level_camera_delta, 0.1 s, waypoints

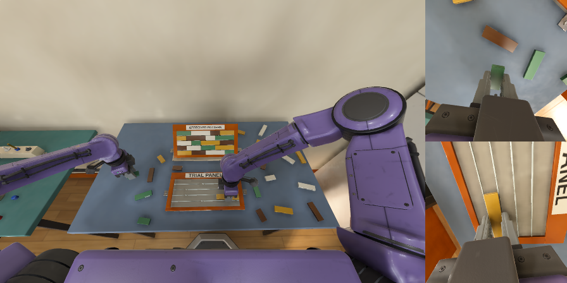R 68 637 201, 0 99 -15, -2 15 99, 22. L -364 593 282, 0 100 0, 38 0 -93, 22. Base. Head 0 52. Camera 665, 0 78 62, 100 0 0

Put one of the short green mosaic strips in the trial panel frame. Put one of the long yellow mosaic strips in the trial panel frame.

R501500501500500500492 L501500500500500500492 B500500500 E501499
